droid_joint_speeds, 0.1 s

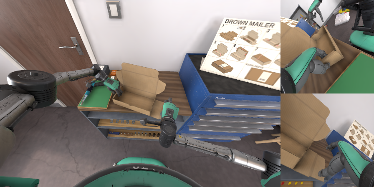R joints 27 44 -75 127 -33 -93 93, 404 -124 870, 49 -12 -87, 82 -27 50, 85, tips 15 -4 124, 23 94 127, 6 98 125, -10 40 66, -21 39 60. L joints 80 28 -112 38 -30 72 62, 550 207 815, 5 -9 -99, 29 95 -7, 3, tips 16 -49 121, 23 -66 125, 7 -67 125, -10 -43 54, -22 -41 51. Torso joints 298. Base. Head 3 45. Camera 108 4 1350, 65 4 -76, 5 -100 0

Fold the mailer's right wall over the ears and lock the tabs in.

[-0.21, -0.26, -0.37, -0.50, -1.01, -0.28, 0.34, 0.30, 0.001, 0.045, 0.000, -0.001, -0.036, 0.001, 0.000, -0.052, -0.003, 0.000, 0.000, 0.000, 0.000, 0.000, 0.000, 0.00, 0.00, 0.00, -0.01, 0.00, 0.00, 0.00, 1.00, 0.000, 0.000, 0.000, 0.000, 0.000, 0.000, 0.000, 0.000, 0.000, 0.000, 0.000, 0.000, 0.000, 0.000, 0.000, 0.000, 0.000, 0.000, 0.00, 0.00, 0.00]
